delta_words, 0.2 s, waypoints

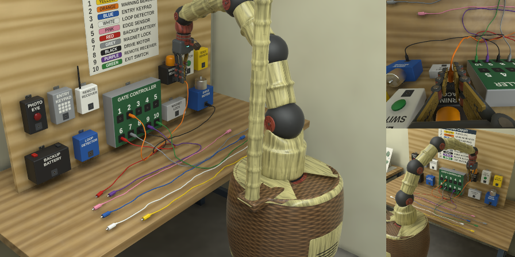R -52 707 2002, -5 100 5, -64 0 -77, 12. Base. Camera 1733, 0 43 90, 100 0 0

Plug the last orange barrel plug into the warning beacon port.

R left 5 up 1 away 4 close 12 B500500500
